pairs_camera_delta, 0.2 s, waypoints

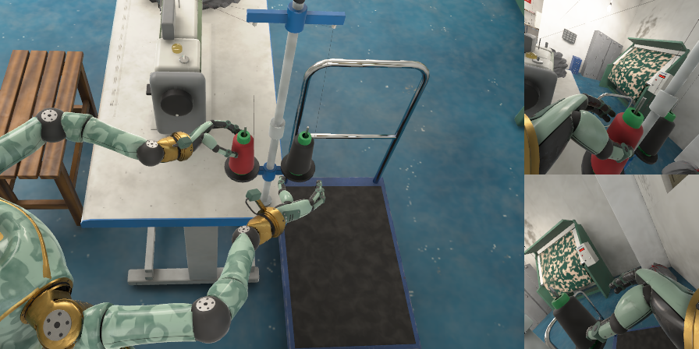R 85 19 1100, 12 -66 74, 99 16 -1, 69, tips 13 -2 104, 18 80 106, 3 80 106. L -62 -74 1149, 90 32 29, -11 82 -56, 53, tips 14 -6 105, 18 -71 105, 3 -72 105. Camera 1941, 8 -55 -83

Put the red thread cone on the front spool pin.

R: position x=-1 y=+0 z=-1 rotation rx=+0.1 ry=+0.1 rz=+0.0 grip=-1 thumb thumb_x=+0 thumb_y=+0 thumb_z=+0 index index_x=+0 index_y=+0 index_z=+0 middle middle_x=+0 middle_y=+0 middle_z=+0 | L: position x=-34 y=-12 z=-11 rotation rx=+0.5 ry=+0.2 rz=+0.0 grip=+16 thumb thumb_x=-1 thumb_y=+8 thumb_z=+0 index index_x=+0 index_y=-9 index_z=+0 middle middle_x=+0 middle_y=-8 middle_z=+0
